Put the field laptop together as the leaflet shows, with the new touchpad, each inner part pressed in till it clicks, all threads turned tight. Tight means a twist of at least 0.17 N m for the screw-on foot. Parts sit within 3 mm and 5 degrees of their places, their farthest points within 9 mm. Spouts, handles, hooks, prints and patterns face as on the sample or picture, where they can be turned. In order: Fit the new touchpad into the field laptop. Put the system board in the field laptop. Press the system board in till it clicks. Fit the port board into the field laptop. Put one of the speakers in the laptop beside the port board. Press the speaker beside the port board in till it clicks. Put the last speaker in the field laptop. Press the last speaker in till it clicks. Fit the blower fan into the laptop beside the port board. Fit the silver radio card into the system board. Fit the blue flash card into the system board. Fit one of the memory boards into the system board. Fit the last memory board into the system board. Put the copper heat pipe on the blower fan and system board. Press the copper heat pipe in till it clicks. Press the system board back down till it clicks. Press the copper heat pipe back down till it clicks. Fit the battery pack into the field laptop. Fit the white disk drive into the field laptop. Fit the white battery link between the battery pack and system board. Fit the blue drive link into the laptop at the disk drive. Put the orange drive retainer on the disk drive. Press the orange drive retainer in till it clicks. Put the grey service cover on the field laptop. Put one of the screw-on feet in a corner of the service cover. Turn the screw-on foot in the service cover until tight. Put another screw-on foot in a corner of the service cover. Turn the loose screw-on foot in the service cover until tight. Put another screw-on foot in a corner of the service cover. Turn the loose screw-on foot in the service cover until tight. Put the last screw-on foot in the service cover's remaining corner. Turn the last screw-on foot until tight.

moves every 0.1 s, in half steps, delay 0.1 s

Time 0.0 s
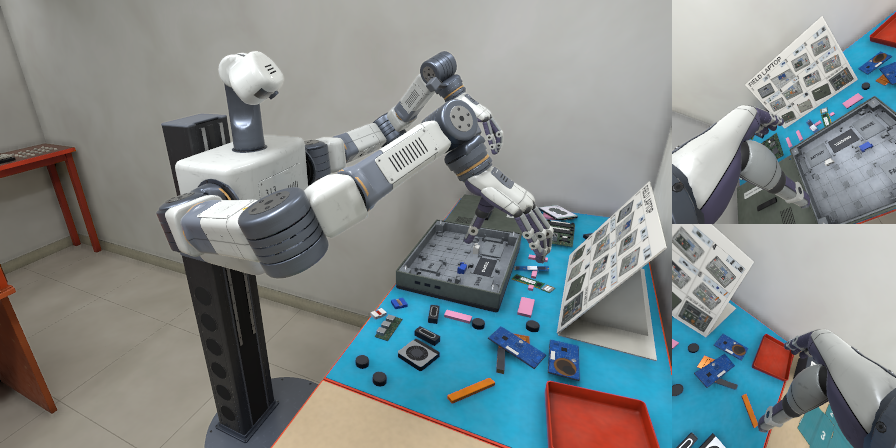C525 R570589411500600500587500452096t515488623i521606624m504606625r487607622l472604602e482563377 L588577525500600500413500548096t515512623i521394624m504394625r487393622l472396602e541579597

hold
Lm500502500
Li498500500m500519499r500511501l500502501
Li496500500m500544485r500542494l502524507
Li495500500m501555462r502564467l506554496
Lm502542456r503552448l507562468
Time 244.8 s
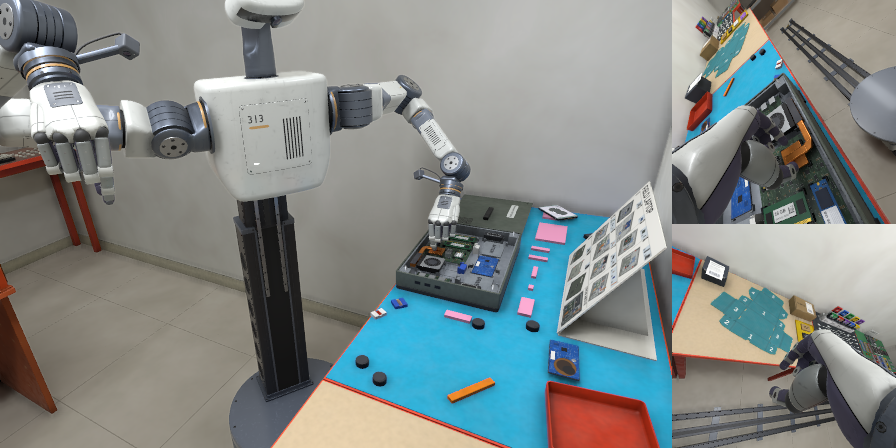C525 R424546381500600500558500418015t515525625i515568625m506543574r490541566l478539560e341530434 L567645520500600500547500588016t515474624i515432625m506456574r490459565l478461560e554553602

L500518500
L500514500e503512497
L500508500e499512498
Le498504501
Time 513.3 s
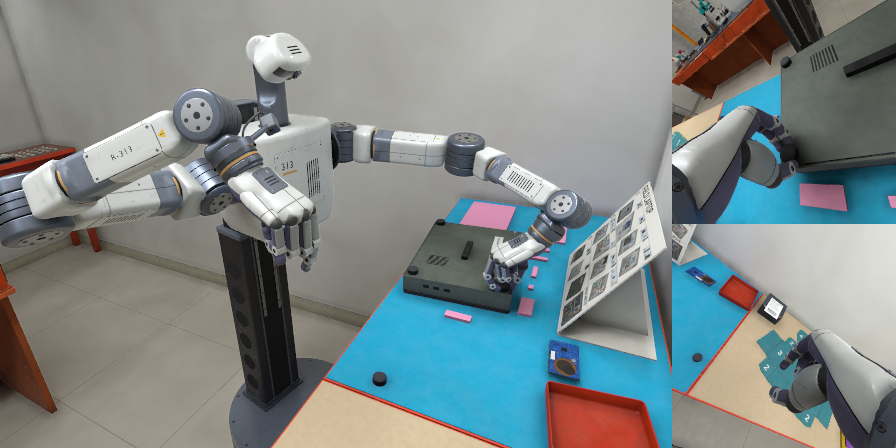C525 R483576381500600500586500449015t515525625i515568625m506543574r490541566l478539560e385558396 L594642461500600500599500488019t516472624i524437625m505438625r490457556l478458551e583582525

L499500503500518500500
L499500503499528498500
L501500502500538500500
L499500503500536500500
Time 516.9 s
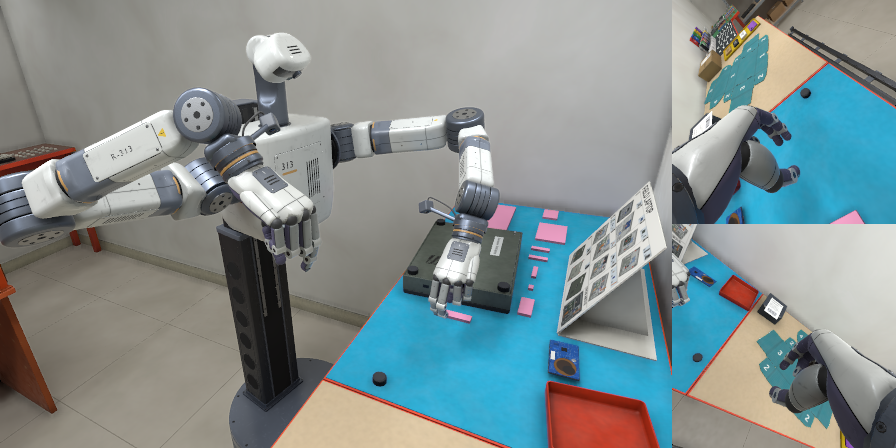C525 R483576381500600500586500449015t515525625i515568625m506543574r490541566l478539560e385558396 L551634431500600502550498586037t515480624i524427625m506427625r490459566l479461559e584566527

L446512462497446499500e452414436
L447512464500448500500e451438434
L448512466501450502500e464478442
L449514468501450502500e478520449
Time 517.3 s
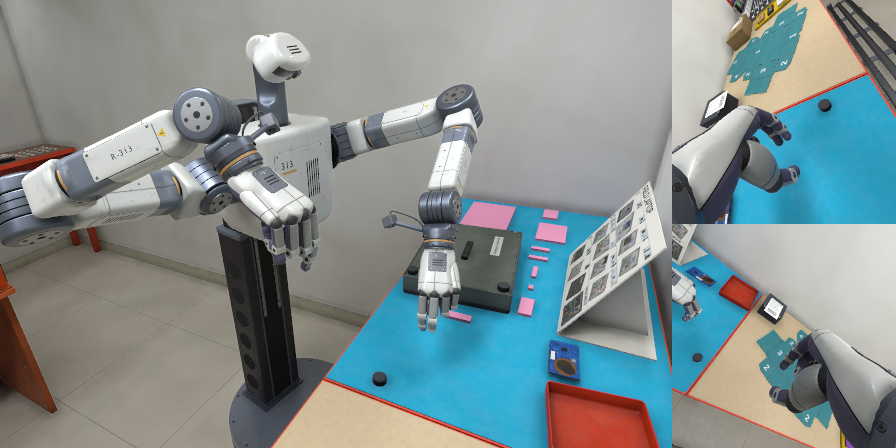C525 R483576381500600500586500449015t515525625i515568625m506543574r490541566l478539560e385558396 L539636423500600501514499599037t515480624i524427625m506427625r490459566l479461559e574551513

L446516462500444500500e486554447
L432524449500428500500e467576420
L422530440497418499500
L426532445497426499500e428562400
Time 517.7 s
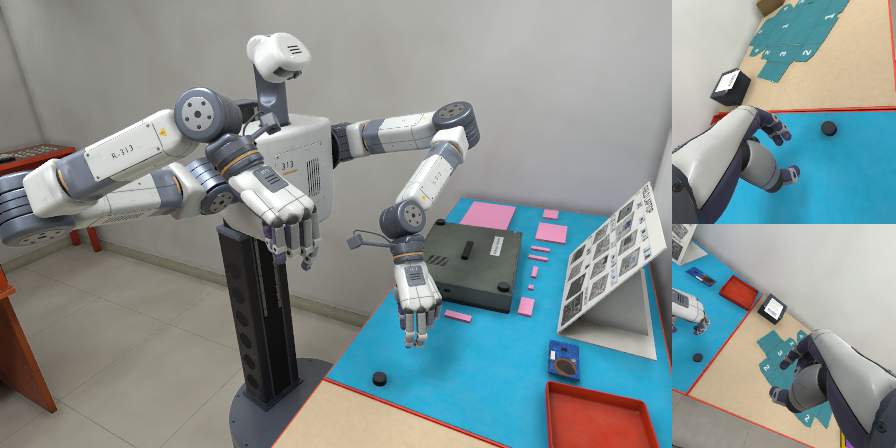C525 R483576382500600500586500449015t515525625i515568625m506543574r490541566l478539560e385558396 L527641414499600501471499596037t515480624i524427625m506427625r490459566l479461559e568562499

L444528461499444498500e443560429
L470518482500468500500
hold
hold
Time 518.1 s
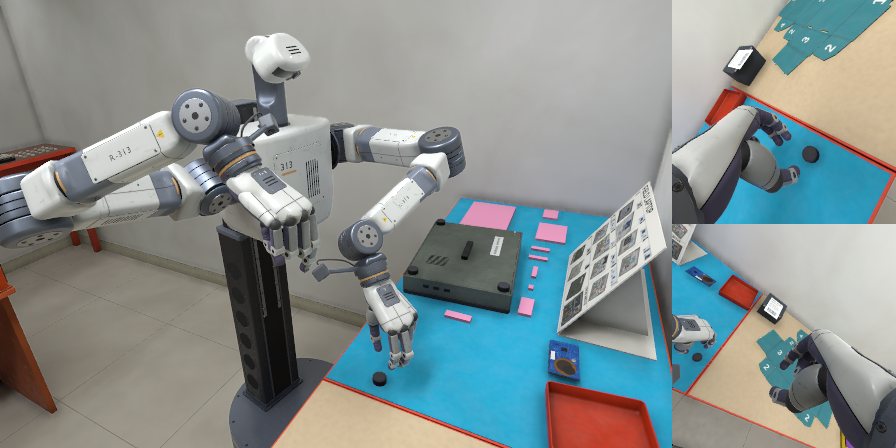C525 R483576381500600500586500449015t515525625i515568625m506543574r490541566l478539560e385558396 L520644409500600500447500585037t515480624i524427625m506427625r490459566l479461559e560570489

hold
L493518494500502500500e498528496
Re500500500 L486536489e495554493
L482554488500502500500e489574490
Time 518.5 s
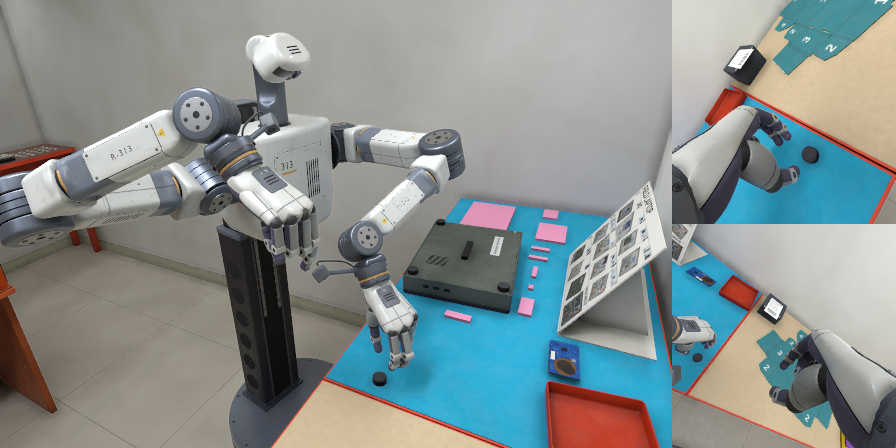C525 R483576381500600500586500449015t515525625i515568625m506543574r490541566l478539560e385558396 L519647408500600500448500585037t515480624i524427625m506427625r490459566l479461559e560575489

L482554488500504500500e489574494
L489542494e489562496
L495526498e497544503
L500510500
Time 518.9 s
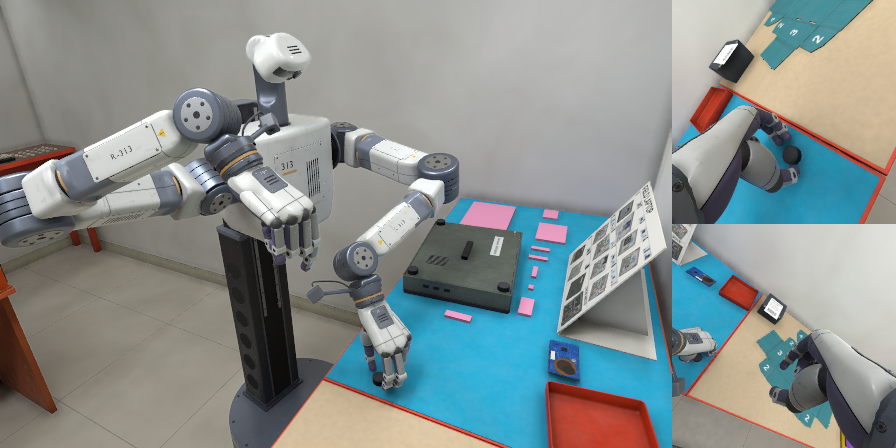C525 R483576381500600500586500449015t515525625i515568625m506543574r490541566l478539560e385558396 L516655407500600500449500586037t515480624i524427625m506427625r490459566l479461559e558586488

hold
L500502500
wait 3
Lt500495500i500504500m500504500
hold
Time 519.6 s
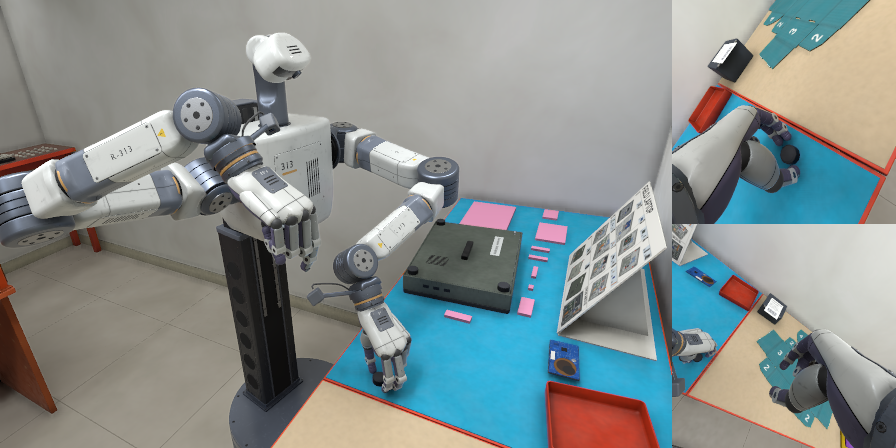C525 R483576381500600500586500449015t515525625i515568625m506543574r490541566l478539560e385558396 L516656407500600500449500586037t515479624i524427625m506427625r490459566l479461559e558587489

Lm500504500
Lt500496500i500503500m500504500
Lt500496500i500503500m500504500
Lt500496500i500503500m500504500
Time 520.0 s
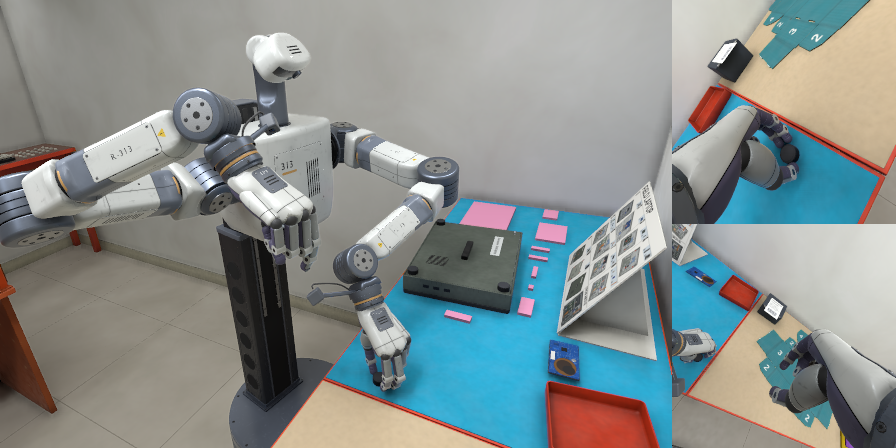C525 R483576381500600500586500449015t515525625i515568625m506543574r490541566l478539560e385558396 L516656407500600500449500586029t515475624i524431625m506432625r490459566l479461559e558587489

Lt500495500i500503500m500504500
Lt500499500i500503500m500505500
Li500504501m500499500
Lt500495499i499500500m500501499
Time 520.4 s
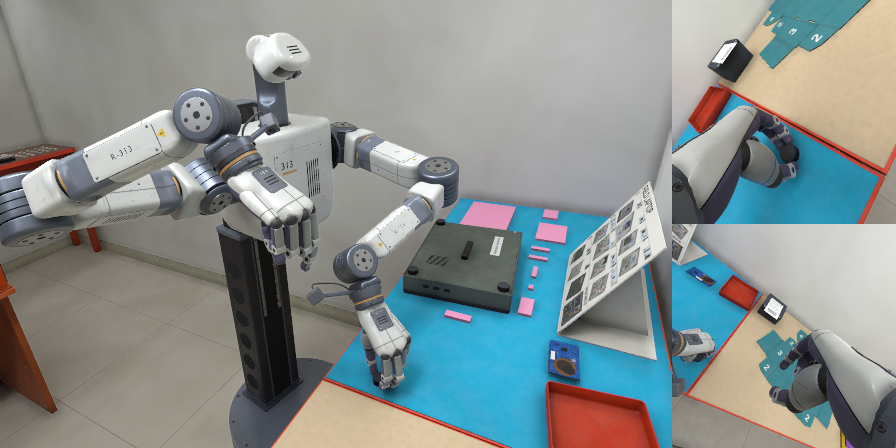C525 R483576381500600500586500449015t515525625i515568625m506543574r490541566l478539560e385558396 L516656407500600500449500586023t515474625i524435625m506436626r490459566l479461559e558587489

Lt501488497i499502499m500503498r500500498l500499499
Lt501483496i499504498m499507498r500500497l500500497
Li499506498
Lt501486496i499507498r500500497l501500497
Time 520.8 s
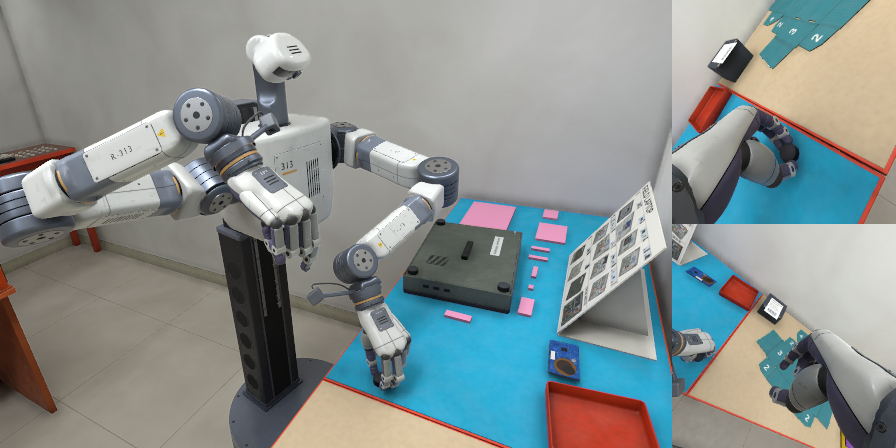C525 R483576381500600500586500449015t515525625i515568625m506543574r490541566l478539560e385558396 L516656407500600500449500586021t515471624i523434625m506436625r490459563l479461557e558587489

Lm500507497r500500497
Ll501499498
Lr500500497l500500498
hold
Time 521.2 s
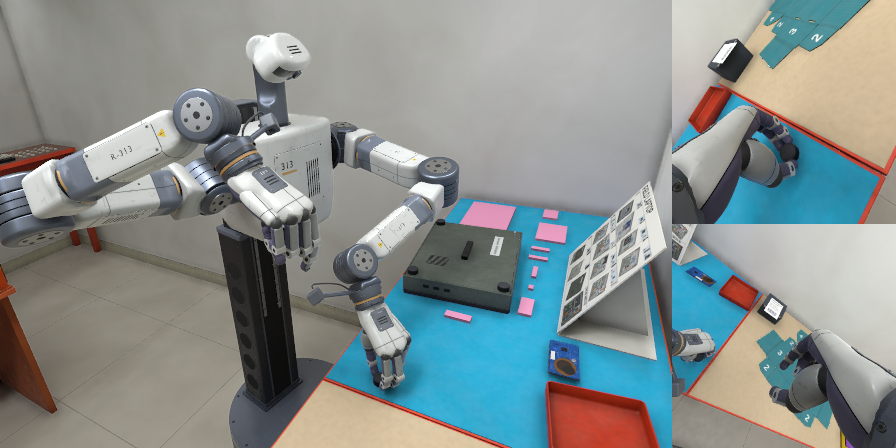C525 R483576381500600500586500449015t515525625i515568625m506543574r490541566l478539560e385558396 L516656407500600500449500586021t515471624i523434625m506436625r490459560l479461554e558587489

Lr500499497l500500498
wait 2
L500494500t500487496r499499498l500499499
L501484502500498500500e504506505
L508458509500494500500e513514514
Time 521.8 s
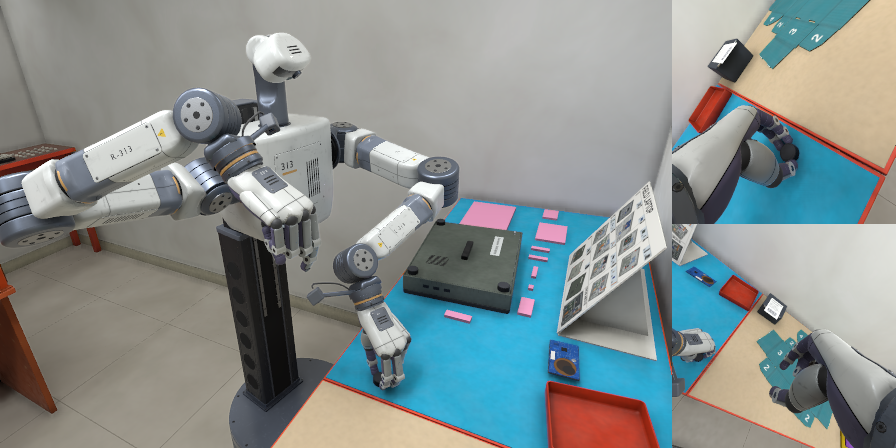C525 R483576381500600500586500449015t515525625i515568625m506543574r490541566l478539560e385558396 L516655407500600500449500586021t515471624i523434625m506436625r490458556l479460551e559587489

L521436523500486500500e522506521
L548430551499470498500r500499499l500499500
L569440579502454499500
L586452596502442499500
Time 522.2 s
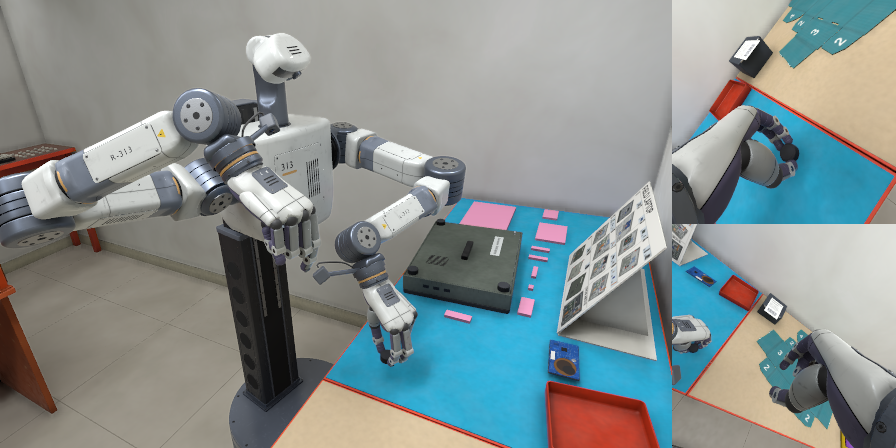C525 R483576381500600500586500449015t515525625i515568625m506543574r490541566l478539560e385558396 L524643415500600500435500576021t515471624i523435625m506436625r490457556l478459551e565587495

L590462600502438499500e549484557
L591470602500438500500e546486561
L591472602502438499500e545480563
L591476604502438499500e544456566
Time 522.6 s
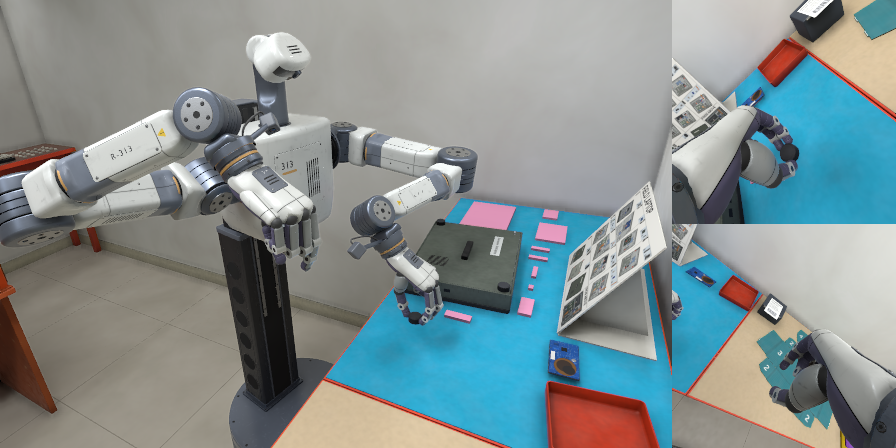C525 R483576381500600500586500449015t515525625i515568625m506543574r490541566l478539560e385558396 L539637432500600499413500549021t515471624i523435625m506436625r490457556l478459551e572585504

Re500500500 L593476603502438499500e540418566
L591480604502436499500e534394568
L591482604502436499500e524390570
L591484604503436501500e521412578
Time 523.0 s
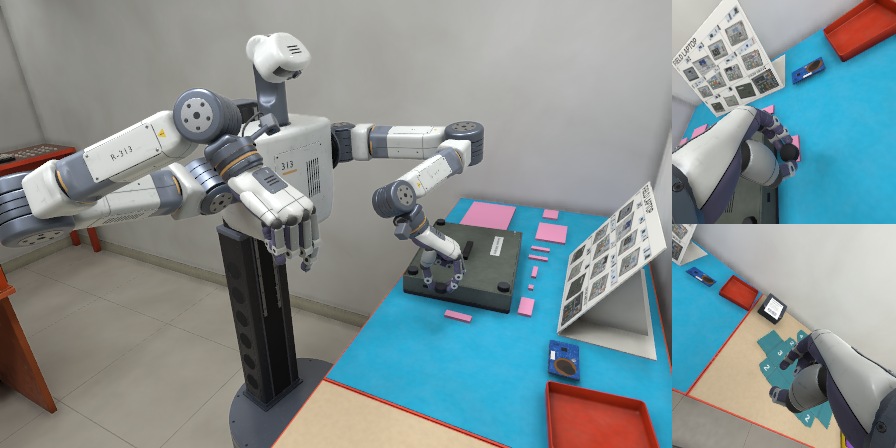C525 R483576381500600500586500449015t515525625i515568625m506543574r490541566l478539560e385558396 L558632454500600500400500504021t515471624i523435625m506436625r490457556l478459551e581567520

L594484605503436501500e516428582
L595488607503436501500e516456587
L594490605502436499500e518482590
L593492603500436500500e516502591
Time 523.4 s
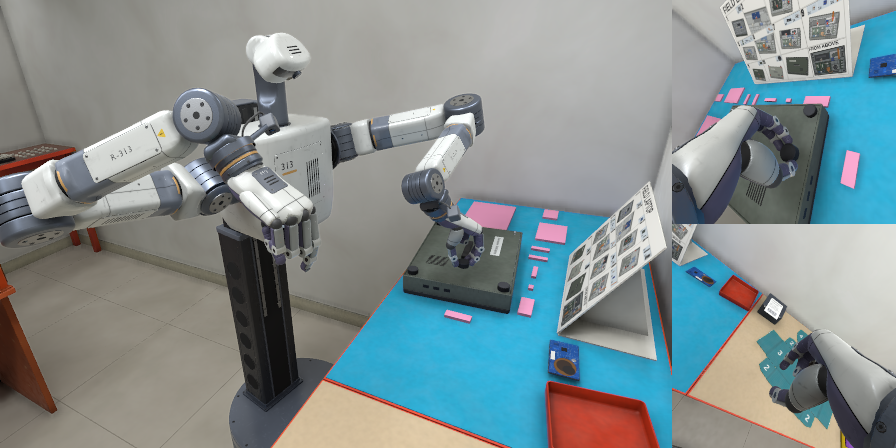C525 R483576381500600500586500449015t515525625i515568625m506543574r490541566l478539560e385558396 L575630475500600500407500463021t515471624i523435625m506436625r490457556l478459551e585558537

L594492605500436500500e511504596
L591496604502438499500
L591498602502438499500
L591500604502438499500
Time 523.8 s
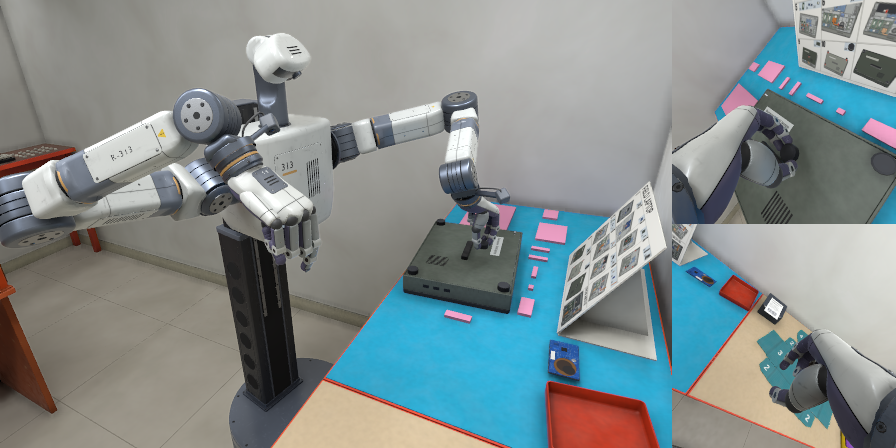C525 R483576381500600500586500449015t515525625i515568625m506543574r490541566l478539560e385558396 L591629492500600500426500432021t515471624i523435625m506436625r490457556l478459551e586559551

L591504604502438499500e496512576
L591506604502438499500e494512566
L593508603500438500500e493514558
L591514602500438500500e493518549
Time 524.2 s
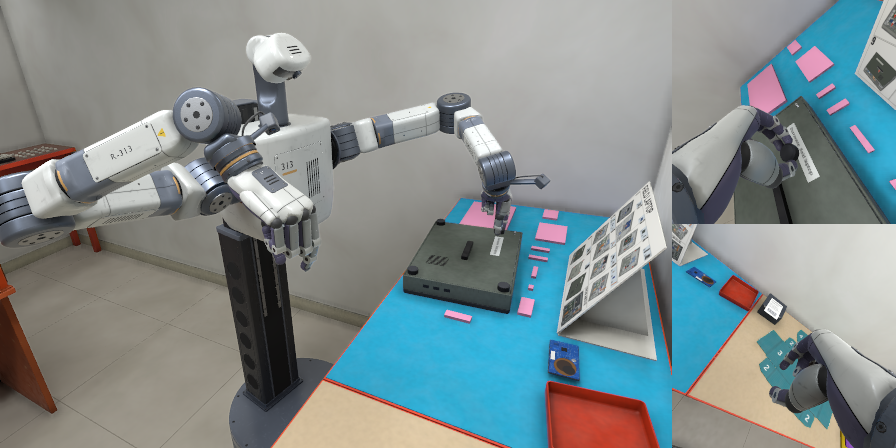C525 R483576381500600500586500449015t515525625i515568625m506543574r490541566l478539560e385558396 L611629515499600500465500406021t515471624i523435625m506436625r490457556l478459551e585563569

L587522599500440500500e496520535
L573526582502450499500
L552526558502466499500
L527518532501482497500
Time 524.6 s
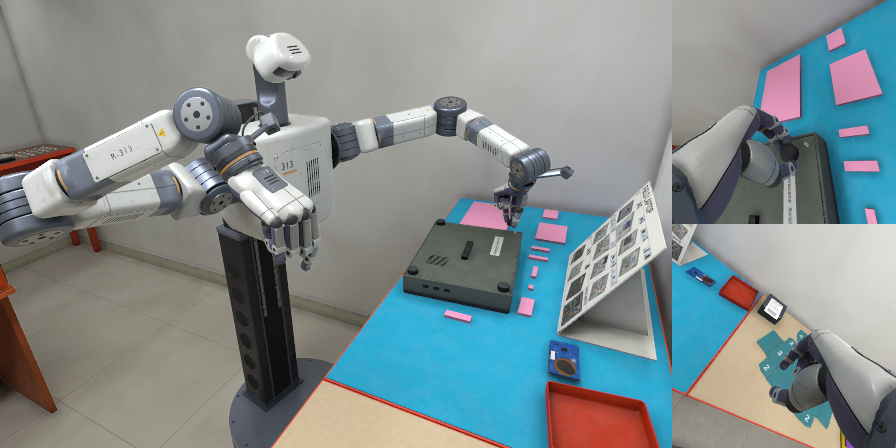C525 R483575382500600500586500449015t515525625i515568625m506543574r490541566l478539560e385558396 L624633530499600500496500400021t515471624i523435625m506436625r490457556l478459551e584566574

hold
hold
L499498498
hold
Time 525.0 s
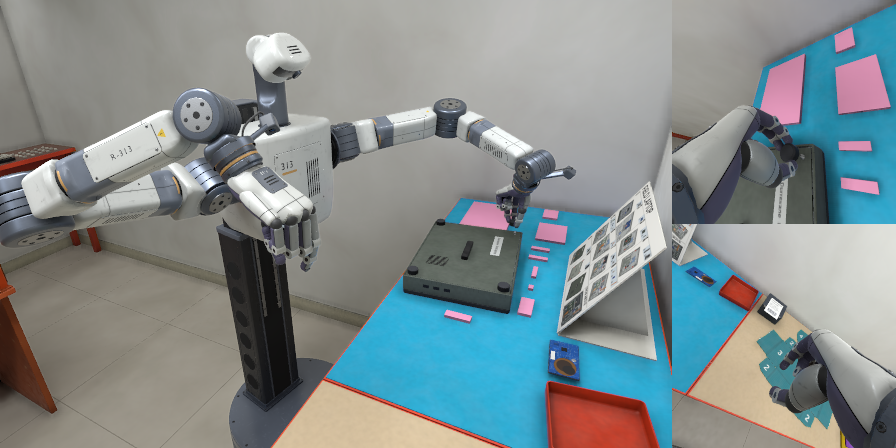C525 R483576381500600500586500449015t515525625i515568625m506543574r490541566l478539560e385558396 L626635533500600500501500400021t515471624i523435625m506436625r490457556l478459551e584567574

hold
hold
L499500498
hold
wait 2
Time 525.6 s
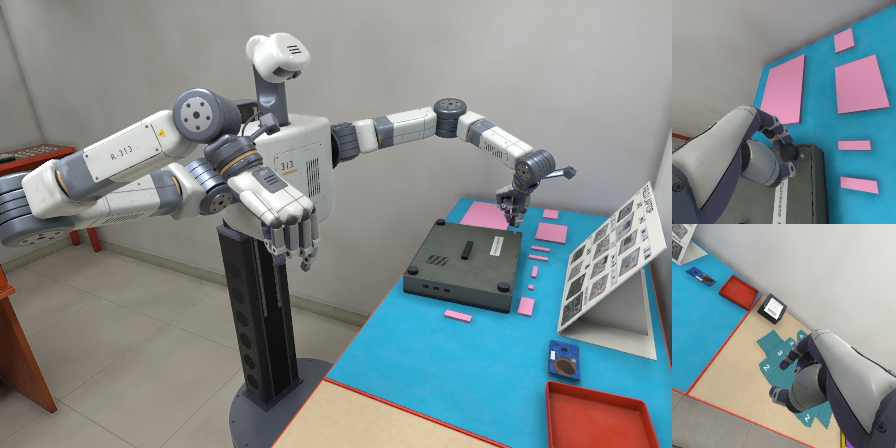C525 R483576381500600500586500449015t515525625i515568625m506543574r490541566l478539560e385558396 L626635533500600500501500400021t515471624i523435625m506436625r490457556l478459551e584567574

L504508498
L506516499
L508524499500498500500
L506526499t499487497i500508498m500506498
L504524498
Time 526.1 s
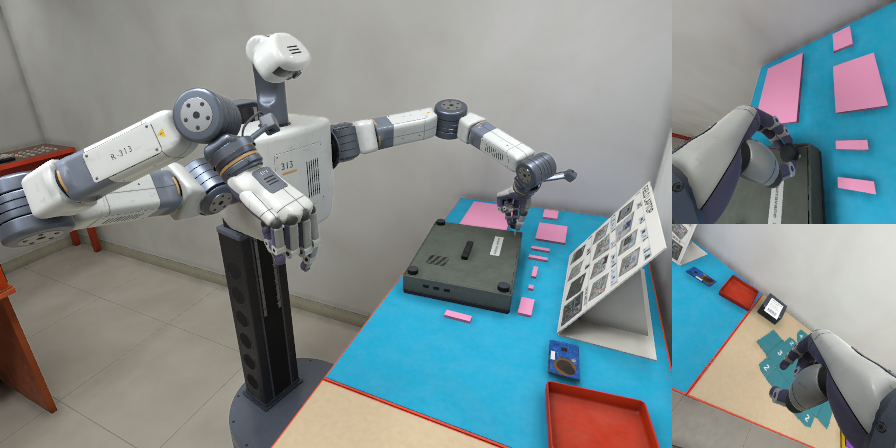C525 R483576381500600500586500449015t515525625i515568625m506543574r490541566l478539560e385558396 L627637533500600500502500400021t515471624i523435625m506436625r490457556l478459551e585568573

L502518499
L500514500
L500512500t503486496i498506498
hold
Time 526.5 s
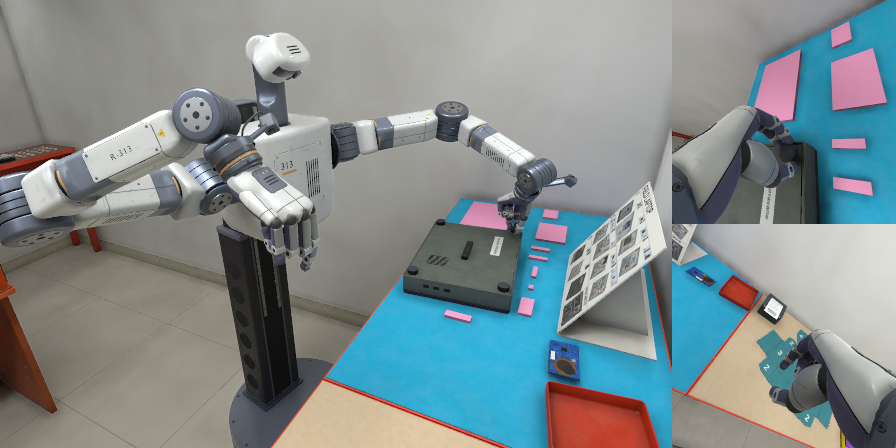C525 R483576381500600500586500449015t515525625i515568625m506543574r490541566l478539560e385558396 L628641532500600500502500400020t513471624i524436625m506436625r490457556l478459551e585569572

hold
L500504500
L500496500
L498484501
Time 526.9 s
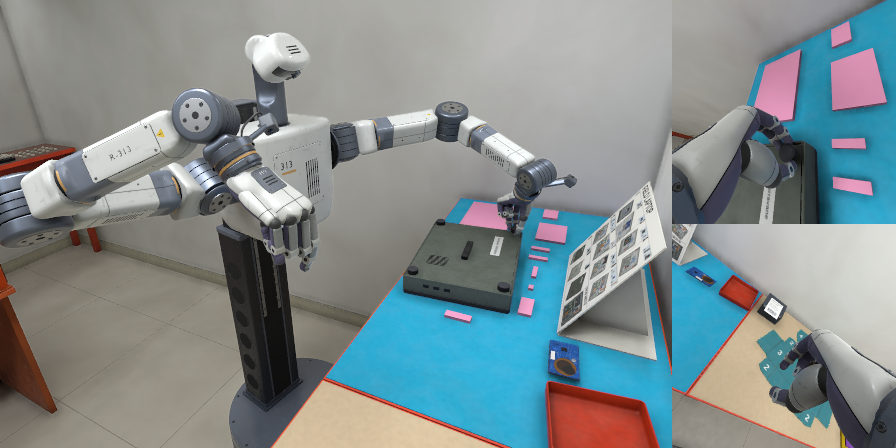C525 R483576381500600500586500449015t515525625i515568625m506543574r490541566l478539560e385558396 L628641532500600500502500400020t513471624i523435625m506436625r490457556l478459551e585569572

L496474500
L492470501
L491474500e496482506
L494486501e497486503
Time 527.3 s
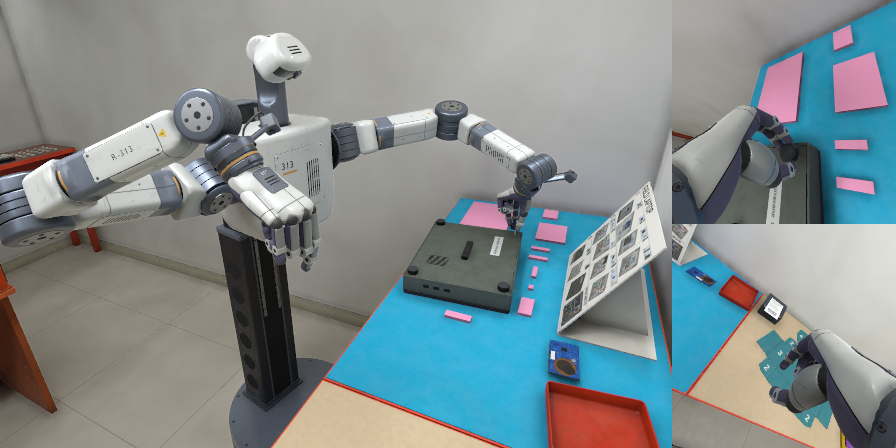C525 R483576381500600500586500449015t515525625i515568625m506543574r490541566l478539560e385558396 L627637532500600500502500400021t514471624i523435625m506436625r490457556l478459551e585568573

Le500496500
L500500500
hold
hold
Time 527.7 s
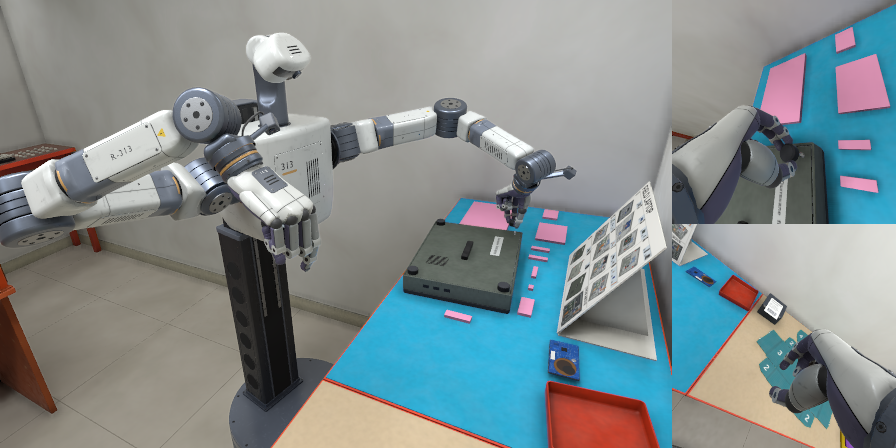C525 R483576381500600500586500449015t515525625i515568625m506543574r490541566l478539560e385558396 L626635532500600500502500400021t514471624i523435625m506436625r490457556l478459551e585567574

L504508500
L507516501
L510524502t503487497
L507526501
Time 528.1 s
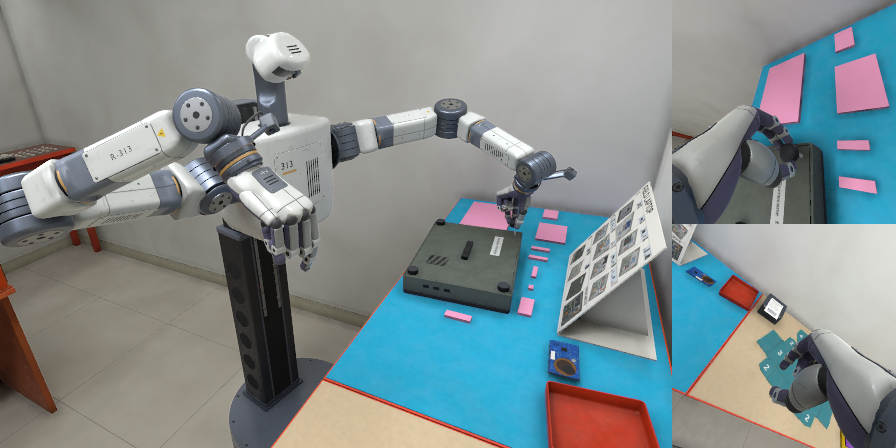C525 R483576381500600500586500449015t515525625i515568625m506543574r490541566l478539560e385558396 L627637533500600500502500400021t514471624i523435625m506436625r490457556l478459551e585568573

L504522500
L503518501
L500514500
L500512500
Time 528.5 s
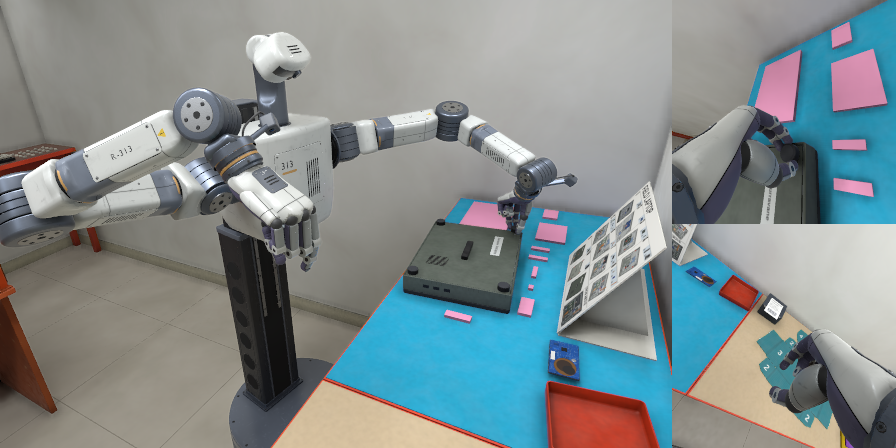C525 R483576381500600500586500449015t515525625i515568625m506543574r490541566l478539560e385558396 L628641533500600500502500400021t515472624i523435625m506437625r490457556l478459551e585569572

hold
hold
Lt500486496
hold
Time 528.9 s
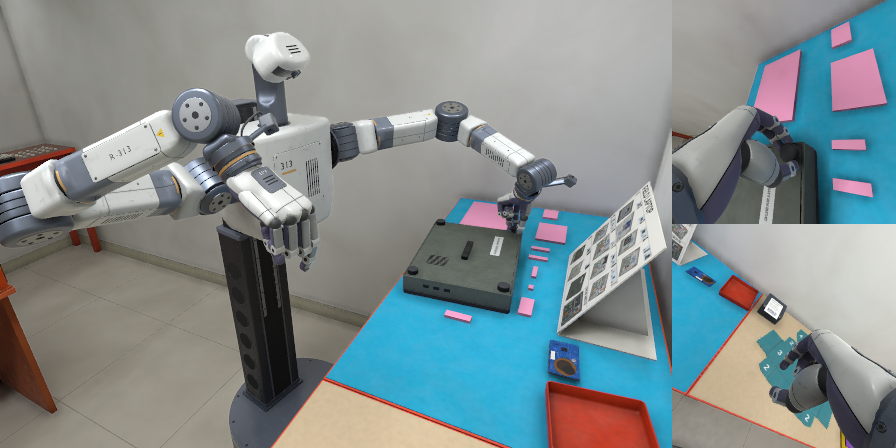C525 R483576381500600500586500449015t515525625i515568625m506543574r490541566l478539560e385558396 L628641533500600500502500400020t516472624i523435625m506437624r490457556l478459551e585569572

hold
hold
hold
L500506500
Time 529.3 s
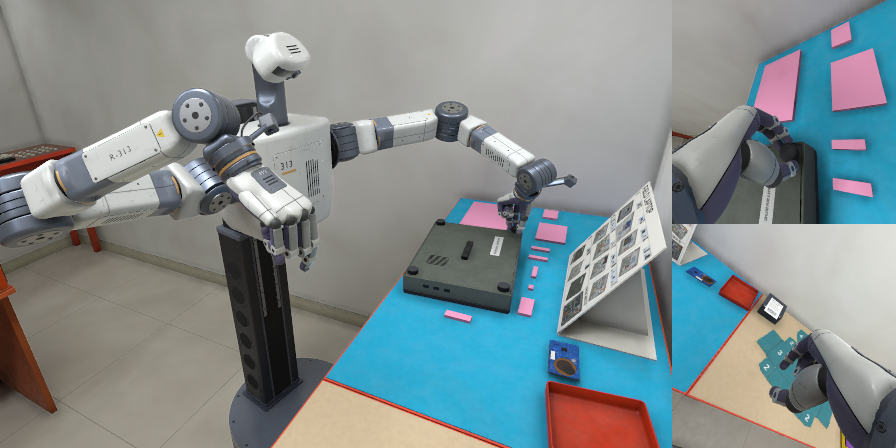C525 R483576381500600500586500449015t515525625i515568625m506543574r490541566l478539560e385558396 L628641533500600500502500400020t516472624i523435625m506437624r490457556l478459551e585569572

hold
L498504501
L499502503
L501502502
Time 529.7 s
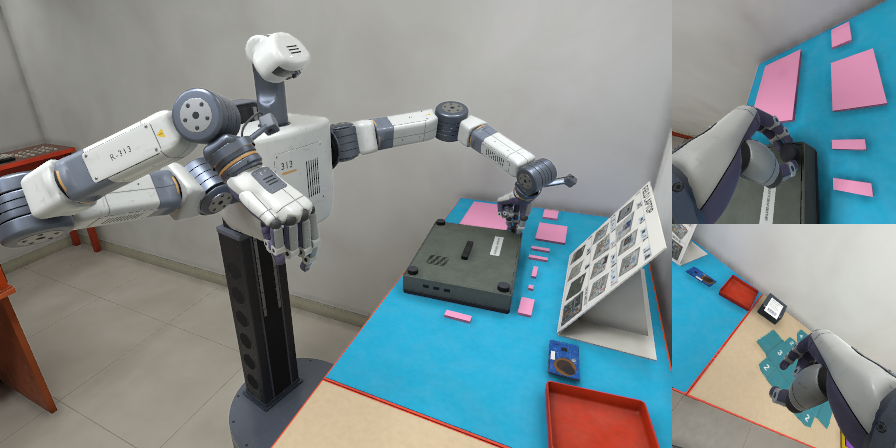C525 R483576381500600500586500449015t515525625i515568625m506543574r490541566l478539560e385558396 L628641533500600500502500400020t515471624i523435625m506437624r490457556l478459551e585569572

L503500501
L504496500
L502498499
hold
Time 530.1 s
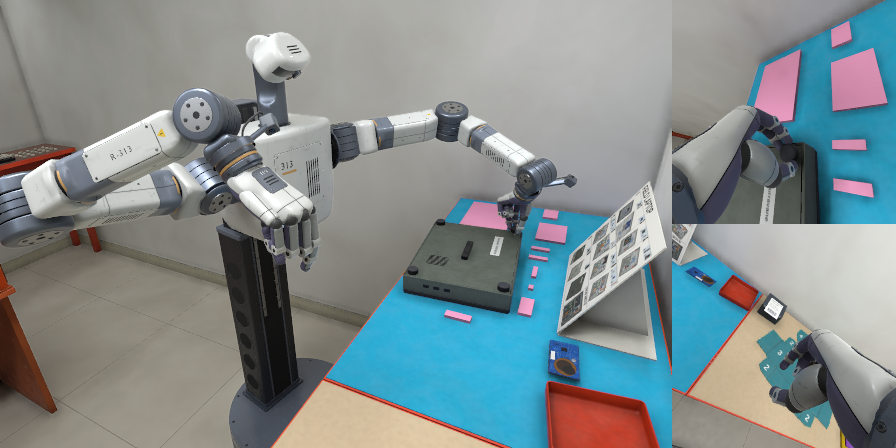C525 R483576381500600500586500449015t515525625i515568625m506543574r490541566l478539560e385558396 L628641533500600500502500400021t514471624i523435625m506436625r490457556l478459551e585569573

L499504498
L500506500
L500508500
L502508499
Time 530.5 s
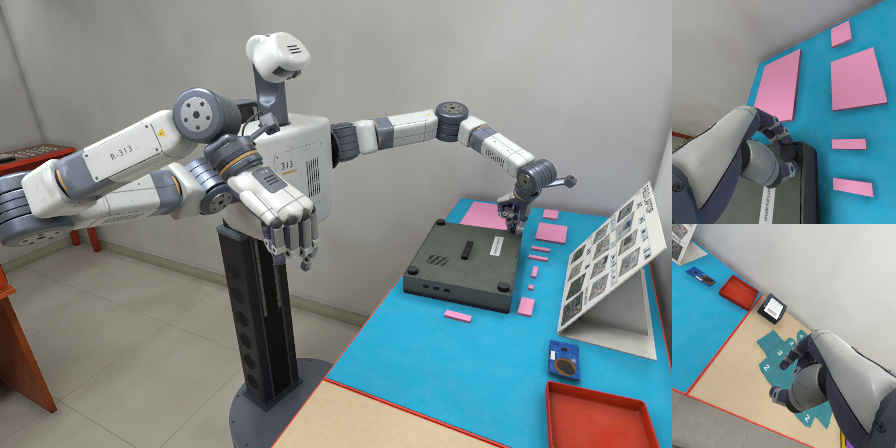C525 R483576381500600500586500449015t515525625i515568625m506543574r490541566l478539560e385558396 L628641533500600500502500400021t514471624i523435625m506436625r490457556l478459551e585569572

L502506499
L502506499
L500506500
L500508500
hold
L500508500
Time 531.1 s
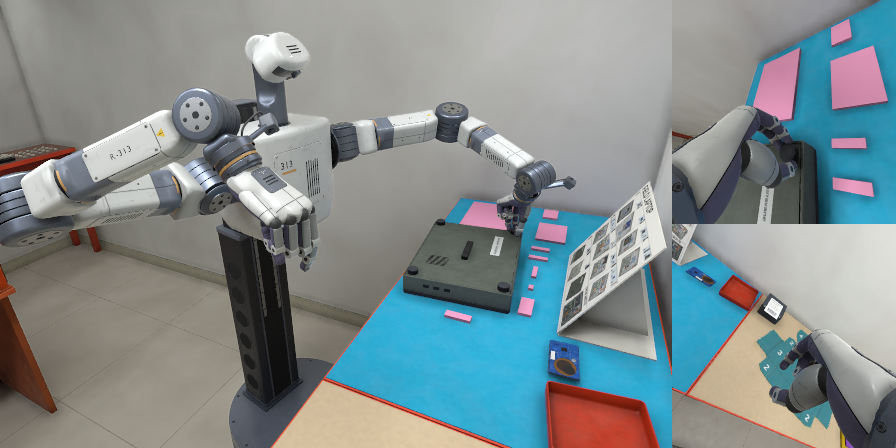C525 R483576381500600500586500449015t515525625i515568625m506543574r490541566l478539560e385558396 L627642533500600500502500400020t514471624i523435625m506436625r490457556l478459551e585570572

hold
hold
hold
hold
L502502499
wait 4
L500502500500512500500t502486497i499508498m500507498
L500502500500528500500t502485496i499509497m500508497
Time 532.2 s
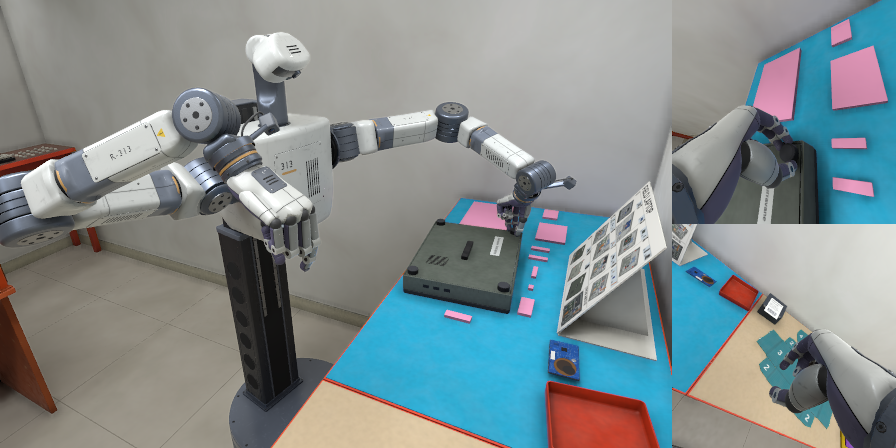C525 R483576381500600500586500449015t515525625i515568625m506543574r490541566l478539560e385558396 L627642533500600500502500400020t514471624i523435625m506436625r490457556l478459551e585570573

L501502502500554500500
L501504502500578500500
L501504502500602500500e476492570
L501502502500616500500
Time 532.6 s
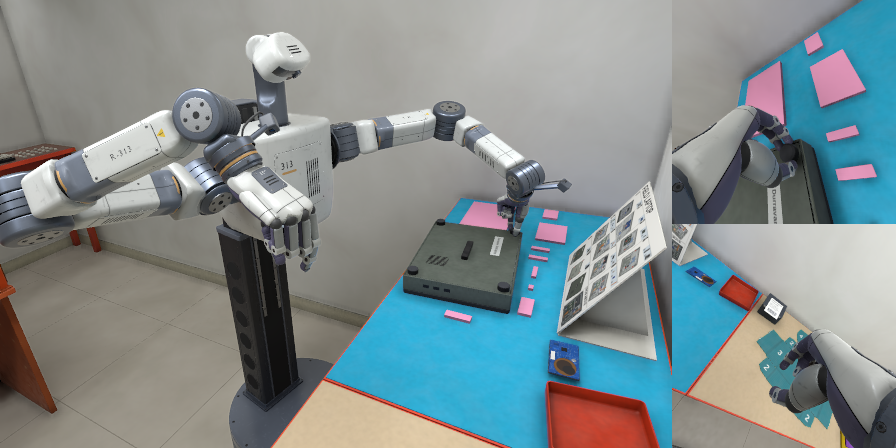C525 R483576381500600500586500449015t515525625i515568625m506543574r490541566l478539560e385558396 L627642533500600500464500407020t514471624i523435624m506437625r490457556l478459551e582569581

L501502502498622501500
L501504502498624501500t503484496i499508498
L500502500500624500500
L500502500499622498500
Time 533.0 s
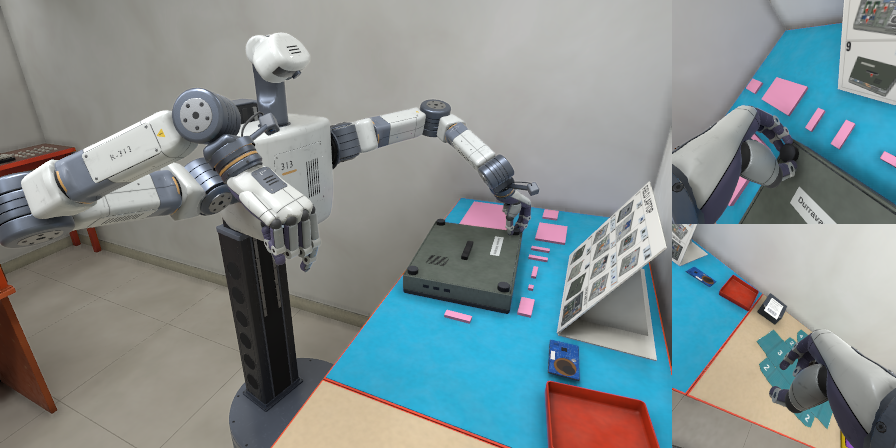C525 R483576381500600500586500449015t515525625i515568625m506543574r490541566l478539560e385558396 L628642533499600500412499452020t514471624i523436624m506437625r490457556l478459551e576571596

L502502499499616498500
L502502499497608499500
L500504500498596501500
L500502500498586501500
